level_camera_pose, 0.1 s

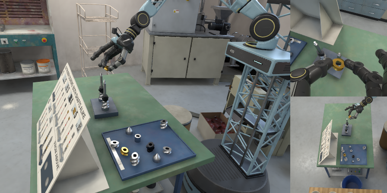R -157 324 937, -50 70 -50, -70 1 72, 25, tips 0 -26 176, 30 94 176, 0 23 178, -30 94 176. Camera 532, 3 46 89, 100 -6 0
R461581484450570450430501572025t500500500i500500500m500500500r500500500

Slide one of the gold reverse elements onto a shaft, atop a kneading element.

R461581484449570450430501572011t500504499i500501500m500492498
